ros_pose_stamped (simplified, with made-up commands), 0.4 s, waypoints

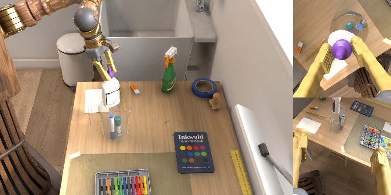R 377 -29 399, 37 79 -49, 87 -48 -11, 100. L 500 324 298, 31 12 -94, 36 -93 0, 28. Camera 1199 -274 1062, -47 54 -69, 74 68 3
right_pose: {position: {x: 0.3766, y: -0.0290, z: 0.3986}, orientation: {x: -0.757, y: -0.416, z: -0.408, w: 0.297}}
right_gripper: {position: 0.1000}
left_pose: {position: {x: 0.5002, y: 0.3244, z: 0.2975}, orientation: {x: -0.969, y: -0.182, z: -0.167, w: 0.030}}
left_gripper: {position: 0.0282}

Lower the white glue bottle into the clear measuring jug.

right_pose: {position: {x: 0.3768, y: -0.0291, z: 0.3988}, orientation: {x: -0.757, y: -0.416, z: -0.408, w: 0.296}}
left_pose: {position: {x: 0.4994, y: 0.3238, z: 0.2136}, orientation: {x: -0.969, y: -0.181, z: -0.165, w: 0.030}}
left_gripper: {position: 0.0235}
